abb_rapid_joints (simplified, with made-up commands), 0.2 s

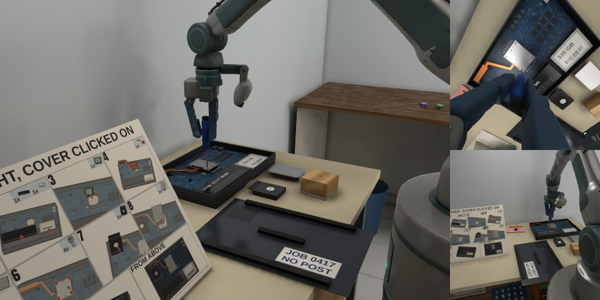R joints 4 42 85 0 54 -118, 656 -46 126, 0 1 -100, -92 -40 0, 20. Torso joints 161. Base. Camera 65 802 471, 51 -79 -35, -84 -54 -1
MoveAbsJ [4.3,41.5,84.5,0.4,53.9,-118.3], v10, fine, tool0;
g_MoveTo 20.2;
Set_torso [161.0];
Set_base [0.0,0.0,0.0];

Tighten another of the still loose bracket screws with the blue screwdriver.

MoveAbsJ [4.2,41.5,84.5,0.4,54.0,-118.5], v10, fine, tool0;
g_MoveTo 0.0;
Set_base [0.0,-0.1,0.0];
